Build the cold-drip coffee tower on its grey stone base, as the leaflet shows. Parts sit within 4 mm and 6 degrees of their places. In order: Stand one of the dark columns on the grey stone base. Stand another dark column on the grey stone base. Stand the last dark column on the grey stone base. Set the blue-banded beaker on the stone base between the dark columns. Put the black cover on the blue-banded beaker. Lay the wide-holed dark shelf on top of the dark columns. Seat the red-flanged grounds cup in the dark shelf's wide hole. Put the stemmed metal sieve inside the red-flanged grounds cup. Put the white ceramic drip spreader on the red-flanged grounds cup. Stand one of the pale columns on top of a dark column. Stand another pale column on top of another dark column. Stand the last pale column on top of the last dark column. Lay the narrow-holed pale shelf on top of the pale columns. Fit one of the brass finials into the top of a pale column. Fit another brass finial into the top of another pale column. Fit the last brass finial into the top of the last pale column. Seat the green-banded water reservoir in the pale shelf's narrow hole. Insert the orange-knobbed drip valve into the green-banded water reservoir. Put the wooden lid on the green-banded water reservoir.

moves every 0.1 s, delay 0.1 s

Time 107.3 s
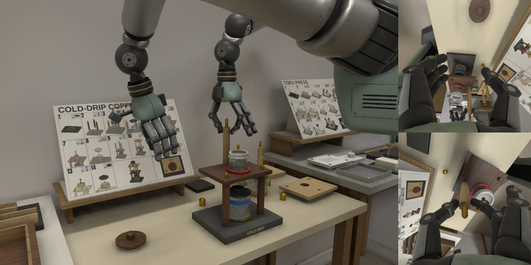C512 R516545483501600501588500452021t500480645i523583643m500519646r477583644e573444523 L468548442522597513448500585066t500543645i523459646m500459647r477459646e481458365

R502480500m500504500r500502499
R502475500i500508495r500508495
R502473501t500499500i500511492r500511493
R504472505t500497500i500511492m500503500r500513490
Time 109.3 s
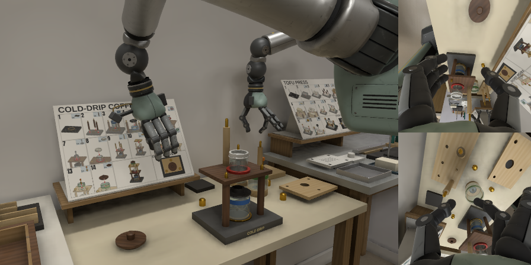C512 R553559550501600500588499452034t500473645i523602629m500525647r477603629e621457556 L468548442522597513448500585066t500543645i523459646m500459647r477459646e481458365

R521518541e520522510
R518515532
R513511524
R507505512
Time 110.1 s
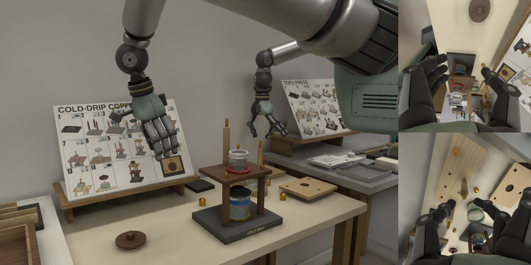C512 R561566566501600500588499452034t500473645i523602629m500525647r477603629e629465559 L468548442522597513448500585066t500543645i523459646m500459647r477459646e481458365

hold
R500499499
R500499498
hold
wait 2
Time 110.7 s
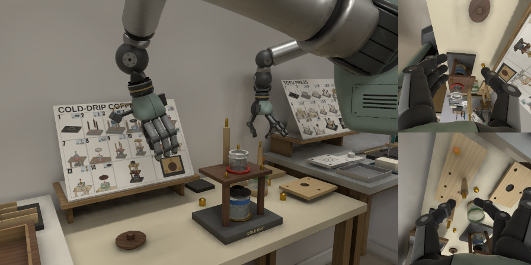C512 R561566566501600500587499452034t500473645i523602629m500525647r477603629e628465559 L468548442522597513448500585066t500543645i523459646m500459647r477459646e481458365

R500509499
R500519499501500501500t500502500m500498500
R500525499m500497499e494518503
R500527500t500505499i500495504m500492498r500497502e495523504
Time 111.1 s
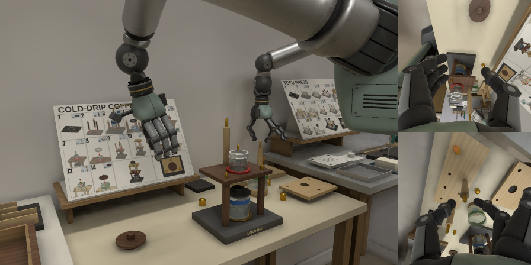C512 R560572565501600501588500452033t500474645i523602629m500524646r477603629e627467560 L468548442522597513448500585066t500543645i523459646m500459647r477459646e481458365

R501523500t500503500i500501500m500498500r500500499e495520503
R501517499t500505500m500497501r500501499
R501508499t500507500m500495501
Rt500510500i500501499m500491500
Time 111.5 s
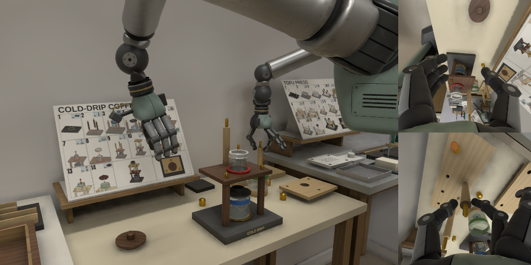C512 R560581566501600501588500452024t500478645i523602629m500520646r477602629e626474561 L468548442522597513448500586066t500543645i523459646m500459647r477459646e481458365

Rt500502499m500497499
Rt500504498i500496503m500493497r500495504
Rt500504498i500494505m500490496r500494505
R500498499t500506498i500494505r500494505
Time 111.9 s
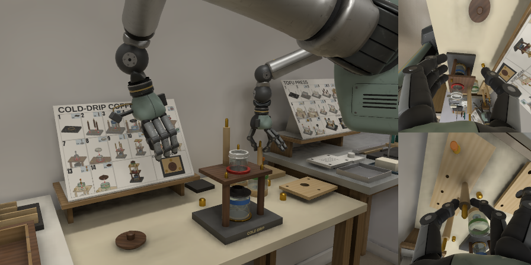C512 R560581566500600501588500452018t500481645i523600631m500517646r477600631e626475561 L468548442522597513448500585066t500543645i523459646m500459647r477459646e481458365

R501490499i500494505r500494505
R501480499i500494505r500494505
R501475499i500493504r500493505
R500473497i500493504r500493504
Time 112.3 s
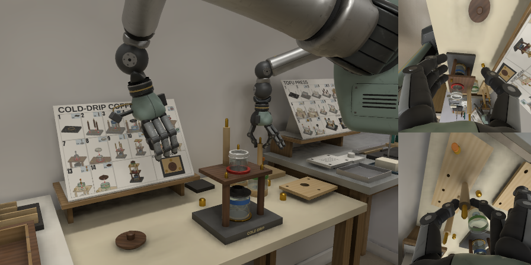C512 R560576566500600501588500452017t500482645i523593637m500517646r477593637e628473561 L468548442522597513448500586066t500543645i523459646m500459647r477459646e481458365

R499472486i500493504
R497471473i500493504r500494503
R495472459i500494504r500493504
R494477451i500494503r500493504e485485495
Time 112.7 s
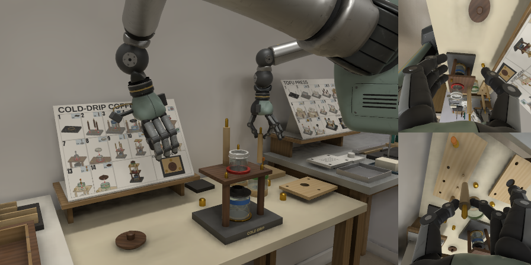C512 R559564558500600501587501452017t500482645i523584642m500517646r477585641e629468560 L468548442522597513448500586066t500543645i523459646m500459647r477459646e481458365

R492479447i500494503r500494503e479478492
R493479447e477476490
R493479447e475479489
R493479447e473483488
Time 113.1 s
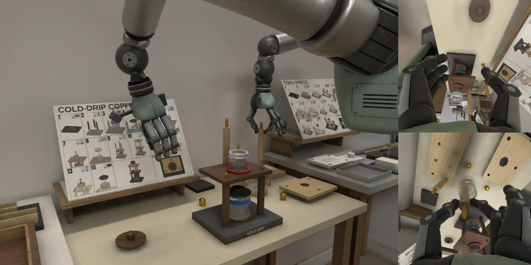C512 R555555536500600502587501451017t500482645i523578645m500517646r477579645e622460557 L468548442522597513448500585066t500543645i523459646m500459647r477459646e481458365

R493479447e472478484
R493480448e471473480
R493480448e471475479
R493479447e470481478
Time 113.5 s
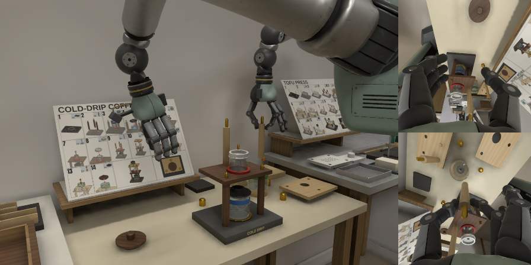C512 R550546510500600502587501451017t500482645i523578645m500517646r477578645e607447549 L468548442522597513448500586066t500543645i523459646m500459647r477459646e481458365

R494479448e471484478
R494479448e471484475
R493480448e471485473
R493481448e471487471
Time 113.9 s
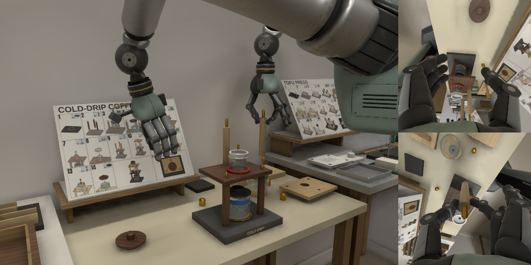C512 R546538491500600502587501451017t500482645i523578645m500517646r477578645e598441541 L468548442522597513448500586066t500543645i523459646m500459647r477459646e481458365

R494487453e473491472
R495496461e475497476
R498508477e481504487
R501516493
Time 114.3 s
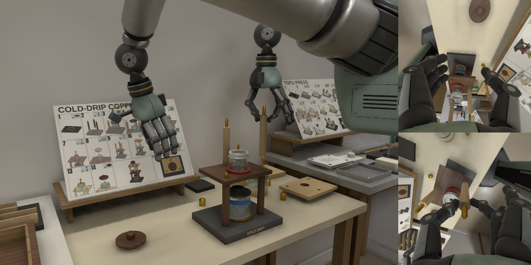C512 R542534472500600502587501451017t500482645i523578645m500517646r477578645e585437529 L468548441522597513448500586066t500543645i523459646m500459647r477459646e481458365

R502513501
hold
hold
hold
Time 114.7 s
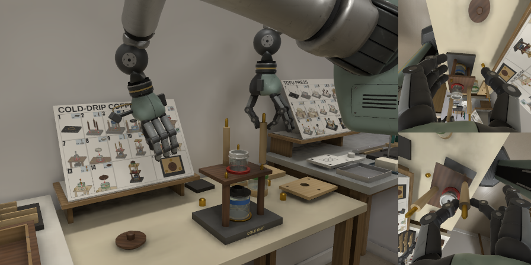C512 R542539472500600501587501451017t500482645i523578645m500517646r477578645e582439529 L468548442522597513448500586066t500543645i523459646m500459647r477459646e481458365

hold
hold
hold
R502500502
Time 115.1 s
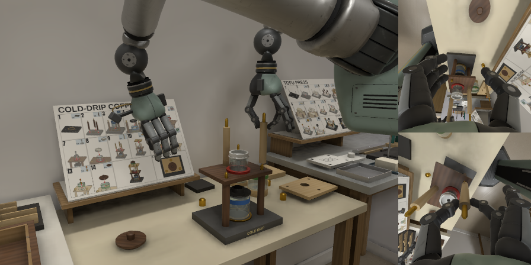C512 R542539471500600501587501451017t500482645i523578645m500517646r477578645e582439529 L468548441522597514448500585066t500543645i523459646m500459647r477459646e481458365

hold
hold
hold
hold
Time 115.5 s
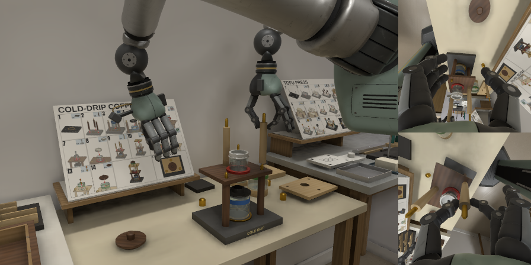C512 R542539472500600501587501451017t500482645i523578645m500517646r477578645e582440529 L468548442522597513448500585066t500543645i523459646m500459647r477459646e481458365

R501501500
R501502501
R501502501
R501502500
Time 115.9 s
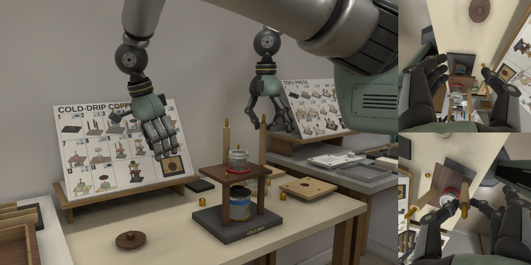C512 R542540472500600501587501451017t500482645i523578645m500517646r477578645e582440529 L468548442522597513448500585066t500543645i523459646m500459647r477459646e481458365

R501504500
R502505500
R502505500
R502505500
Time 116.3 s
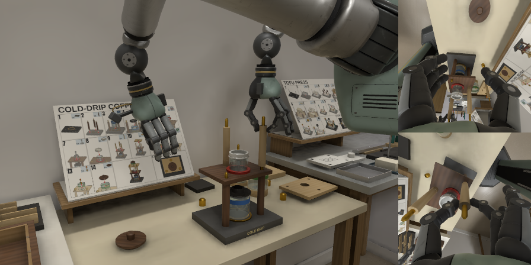C512 R542542472500600501587501451017t500482645i523578645m500517646r477578645e581441529 L468548442522597513448500585066t500543645i523459646m500459647r477459646e481458365

R502505500
R502504500
R501504500
R501503500
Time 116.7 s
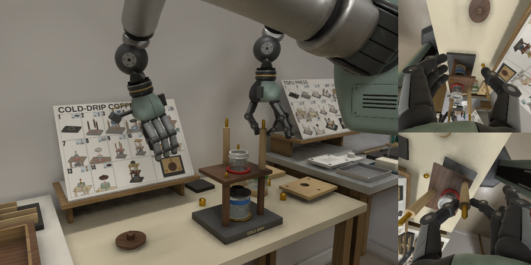C512 R542544472500600501587501451017t500482644i523578645m500517646r477578645e580442529 L468548442522597513448500585066t500543645i523459646m500459647r477459646e481458365

hold
R502499500
hold
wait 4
Rt500505499m500493498 L507501512501498500500t500498500i500502501m500502500r500502501
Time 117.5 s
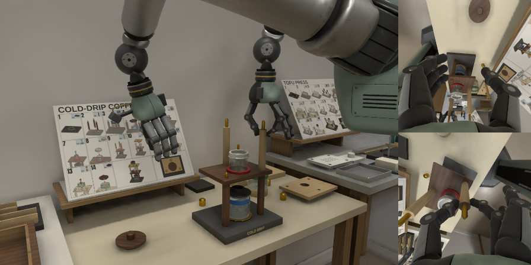C512 R542544472500600501587501451017t500482644i523578645m500517646r477578645e579443529 L468548442522597513448500585066t500543645i523459646m500459647r477459646e481458365

R502499501t500502499m500498499 L512503525501496499500t500495500i500505501m500505500r500505501
R502499501t500499500m500501500 L516504537502494499500t500491500i500509500m500508500r500509500
L519506544502492499500t500489500i500511500m500510500r500511500
Rt500499500 L522507549503491498500t500489500i500511500m500511500r500511500
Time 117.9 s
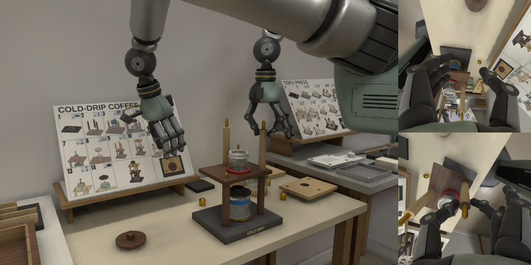C512 R542544472500600501587501451020t500481645i523578645m500519647r477578645e579443529 L474551456523596518441499581052t500535645i523467647m500466647r477467647e479460373

R501497500t500499500m500501500 L522506548503492498500t500497499i500502499m500502499r500502499
R501490500t500496500m500503500 L522506548503492498500t500499500i500501500m500501500r500501500e497507533
R502482500t500495500m500504500 L523506549503491498500t500497500i500503500m500503500r500502500e498509535
R502477500t500496500i500507497r500507497 L523506549503491499500t500497500i500502500m500501500r500501500e499510534
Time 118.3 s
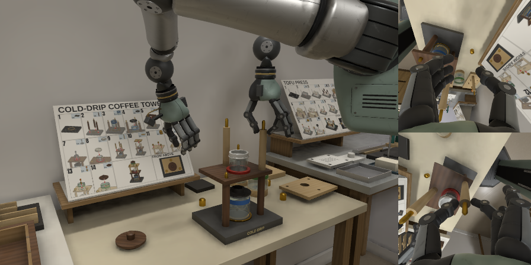C512 R542542472500600501587501451024t500479645i523578645m500520647r477578645e580442529 L483553474523594523432499574043t500531645i523471647m500470647r477471646e478463384

R502475500i500514492r500514492 L524507547503491499500t500494498i500503499m500503499r500503499e501511534
R502471501i500517490m500501500r500514492 L526507547504491498500t500498500i500501500m500503500r500502500e503512536
R503471505499500500500t500498500i500513491m500502500r500512492 L527507547504492498500t500498500i500501500m500501500r500501500
R507480521496501502500t500495500i500511492m500505500r500511492 L527506545503492498500t500500501
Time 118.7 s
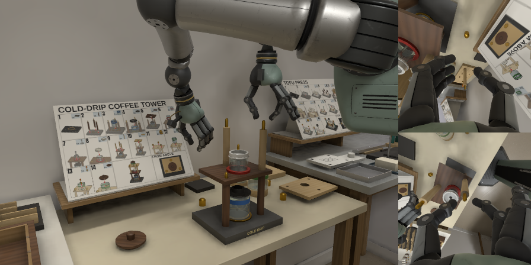C512 R542530472500600501587501451029t500476645i523593637m500523647r477592638e585436529 L494557495523593530423498564036t500527644i523474646m500474646r477474646e479467399

R512490539494502503500t500492500i500508494m500508500r500508493 L529507546503491498500t500499500m500501500
R516497550492503504500t500491500m500509500r500506495 L530507546503491499500t500501500
R517499552491503505500i500502498m500506500e559522542 L531507545503492499500
R517500550492503505500e561524535 L532506543503492498500
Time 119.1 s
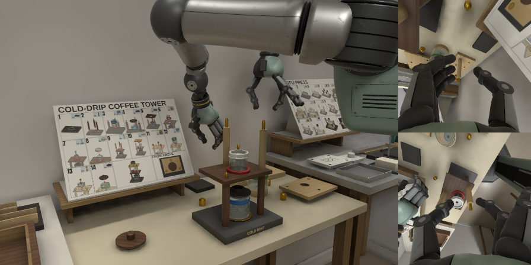C512 R548526492493599489585500448047t500467645i523601630m500532647r477602629e611442547 L508560517521591537415498552035t500527645i523474646m500474646r477474646e485475418

R517500547493503504500i500502498e558526528 L532506541503492498500
R516500547492503504500e557529522 L531506541503492499500
R514499547492503504500e553528516 L530506540504492499500
R514500547493503504500e548528511 L531507540504492498500
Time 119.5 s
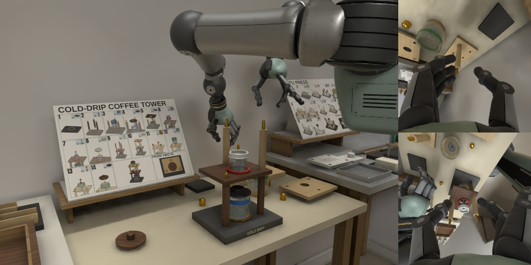C512 R555526510487597479583500445050t500466645i523601631m500533647r477603629e631450554 L521563533519589542410499543035t500528645i523475646m500475646r477474646e491478429

R514500544494503504500e539524505 L529506537503492498500
R511500535495502503500e530518503 L524504530502493499500
R508499524496502502500 L518502521502495499500
R503499511498501501500 L509500510
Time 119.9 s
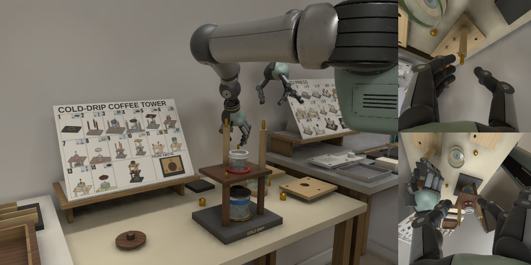C512 R561527528480593471581499442050t500465645i523601631m500533647r477603629e649461557 L533566548516587546406500533035t500528645i523475646m500475646r477474646e502484442

R500499501 L502500501
hold
hold
hold
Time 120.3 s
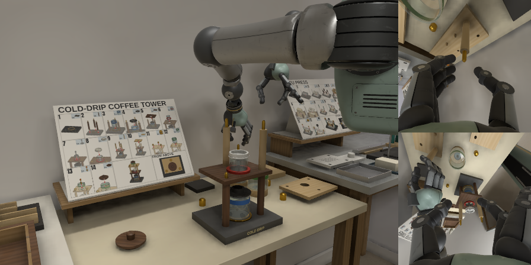C512 R561527529480593470581499441050t500465645i523601631m500533647r477603629e651463557 L534566550517586547405501532035t500528645i523475646m500475646r477474646e504485445

hold
R501499498 L501499498
R500498497 L500499497
hold
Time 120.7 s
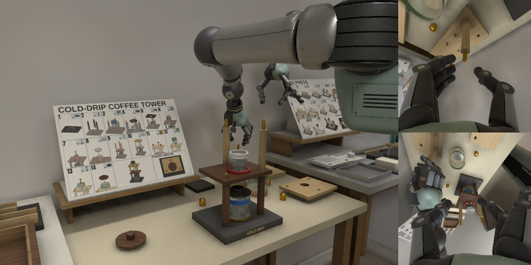C512 R562527530479593470581499441050t500465645i523601631m500533647r477603629e651463557 L535566550516587547405500532035t500528645i523475646m500475646r477474646e504485445

hold
hold
hold
L501508499
L501519499t500499500i500501500m500501500r500501500
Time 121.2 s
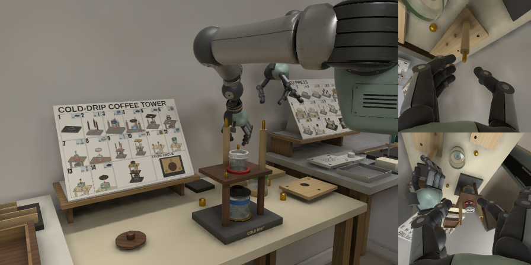C512 R561527529479593470581499441050t500465645i523601631m500533647r477603629e651463557 L534566550517587547405500532035t500528645i523475646m500475646r477474646e504485444

L500526498i500501500m500500501r500500501
L500527498t500496499i500502500m500502500r500502500
L501523498t500498500i500502500
L501516499t500495500i500505500m500506500r500506500
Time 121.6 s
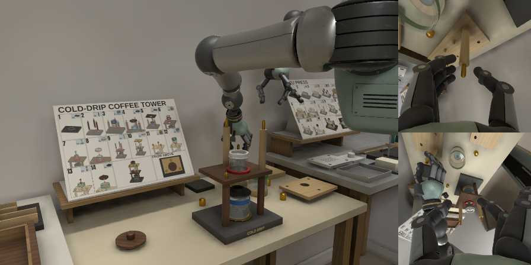C512 R561527529479593470581499441050t500465645i523601631m500533647r477603629e651463557 L534577550517587547405501532034t500527645i523476646m500475647r477475647e505491445

L500508498t500492500i500508500m500508500r500508500
L500502498t500490500i500510500m500511500r500511500
Lt500494500i500504500m500501500r500504500
Lt500498499m500502499r500501499
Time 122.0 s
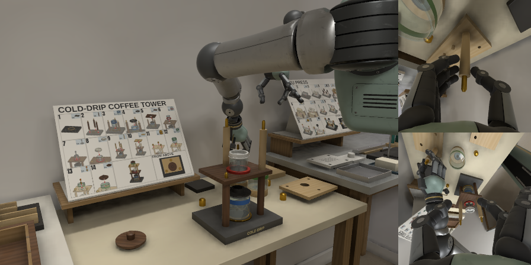C512 R561527529479593470581499441050t500465645i523601631m500533647r477603629e651463557 L535581550517587547405501532019t500520645i523483646m500483647r477483647e506494446

Lt500496498i500500499m500504498r500500499
L500497498t500497498
L500489498t500495498i500502499m500507498r500503499
L500481498t500496499r500502500
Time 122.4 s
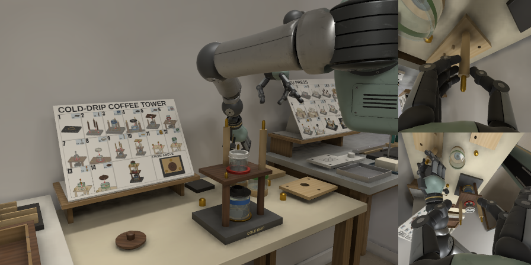C512 R561527529479593470581499441050t500465645i523601631m500533647r477603629e651463557 L535581550517587547405501532018t500518644i523485646m500482647r477485646e506494446

L501477498e500483502
L500474497i500501500e498482501
L491472491500501500500
L481473482500503500500
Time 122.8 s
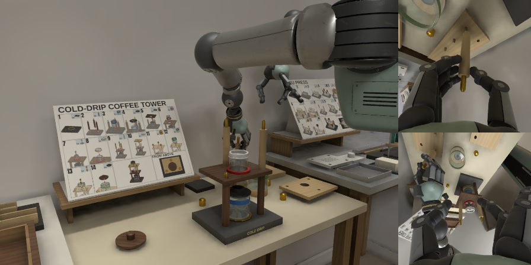C512 R561526529479593470581499441050t500465645i523601631m500533647r477603629e651462557 L534572549516586548405500532018t500518644i523486645m500482647r477486646e504487445

L469475473500505500500
L463481466500506500500
L459483464500506500500
L459484464500507500500
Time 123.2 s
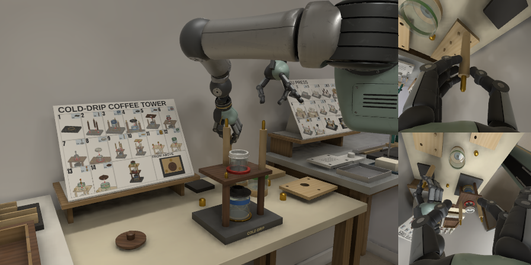C512 R561527529479593470581499441050t500465645i523601631m500533647r477603629e651462557 L522562540519587546407500538018t500518644i523487645m500482647r477486646e494481434

L460483464500507500500
L462483463499507500500
L466482460500507500500e487484466
L471482457500507500500
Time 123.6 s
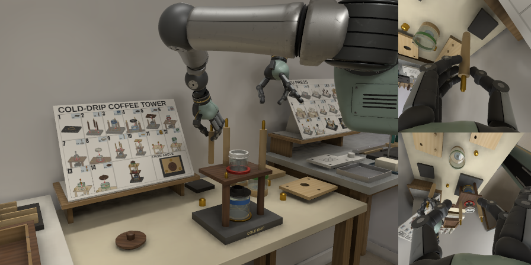C512 R561527529479593470581499441050t500465645i523601631m500533647r477603629e651463557 L504555525523587544412500547018t500518644i523487645m500482647r477487646e485476419

L479480453500507500500
L486479449500508500500
L497480448499508500500
L506481448499508499500
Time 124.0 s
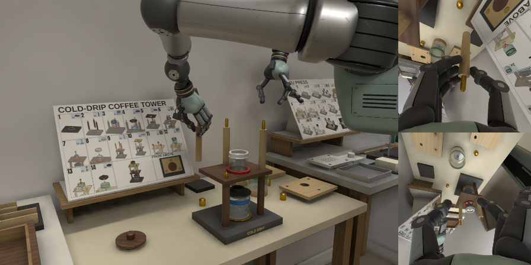C512 R561527529479593470581499441050t500465645i523601631m500533647r477603629e652463557 L493546503528586542418499558018t500518644i523487645m500482647r477487646e478468395

L515482450499507499500
L521483451500507500500
L524484452500507500500e504491461
L525484453499507500500
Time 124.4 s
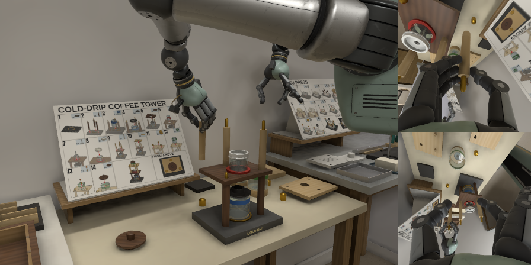C512 R561527529479593470581499441050t500465645i523601631m500533647r477603629e652463557 L498539484532587539424499565018t500518644i523487645m500482647r477487646e478466380

L527484453499507500500
L526486453500506499500
L524493457499506499500
L520501465499505500500
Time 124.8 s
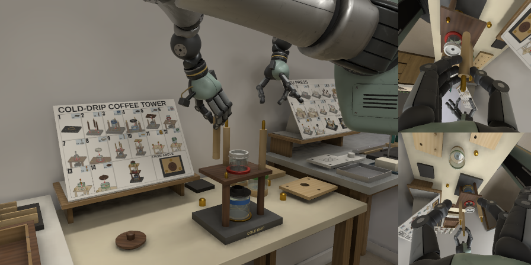C512 R561526529479593470581499441050t500465645i523601631m500533647r477603629e651463557 L509533461536587535431499572018t500518644i523487645m500482647r477487646e481464358

L512511480499503500500
L504517493e499505498
L501512499
L500504500
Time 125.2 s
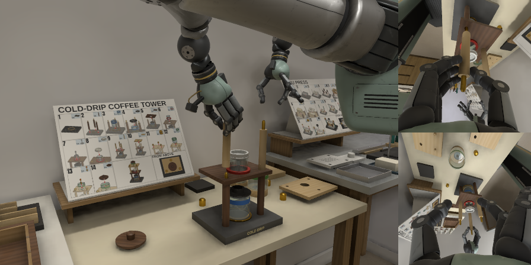C512 R561526529479593470581499441050t500465645i523601631m500533647r477603629e651463557 L513537454537587533434500575018t500518644i523487645m500482647r477487646e481466354

hold
hold
hold
L502500499
